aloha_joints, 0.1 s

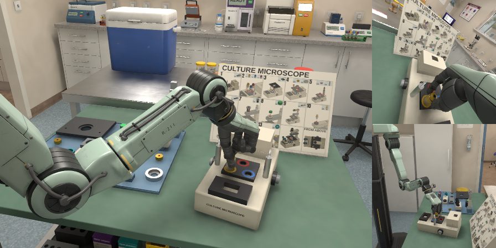R joints 57 21 95 1 -79 -2, 443 -513 118, 0 -1 -100, 58 -82 0, 0, tips 7 43 149, 34 68 151, 8 54 84, -14 51 74. Torso joints 743. Camera -233 -367 561, 89 -2 -45, -1 -100 3
[0.990, 0.368, 1.659, 0.015, -1.379, -0.035, 0.00, 0.007, 0.043, 0.149, 0.034, 0.068, 0.151, 0.008, 0.054, 0.084, -0.014, 0.051, 0.074, 0.743]

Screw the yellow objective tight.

[0.990, 0.367, 1.659, 0.014, -1.378, -0.035, 0.00, 0.012, 0.046, 0.149, 0.031, 0.063, 0.149, 0.008, 0.054, 0.084, -0.014, 0.050, 0.074, 0.743]
